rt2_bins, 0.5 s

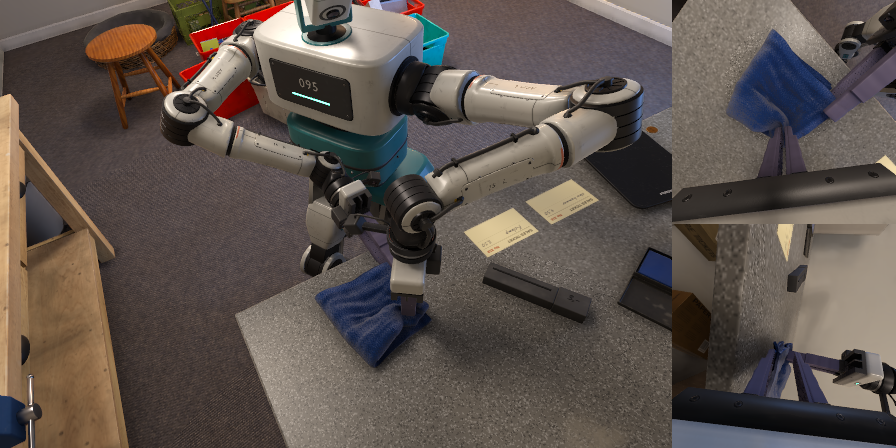R 321 295 39, 42 88 -22, 8 21 97, 34. L 384 364 44, 1 0 -100, -91 -41 0, 6. Camera 743 556 741, -48 -44 -75, -57 81 -11

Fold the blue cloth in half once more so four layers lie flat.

0 131 136 127 125 130 121 187 128 128 128 128 128 128 255
